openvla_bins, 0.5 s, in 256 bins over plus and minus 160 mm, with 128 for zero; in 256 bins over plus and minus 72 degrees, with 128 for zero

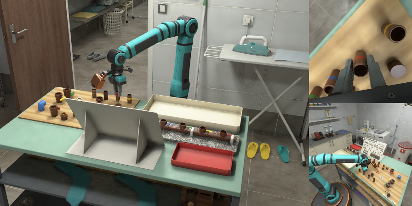R -215 -55 2058, -2 89 46, 68 34 -65, 24. Base. Camera 1811, 2 -89 -46

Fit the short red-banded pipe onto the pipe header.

177 139 56 128 127 128 0 128 128 128
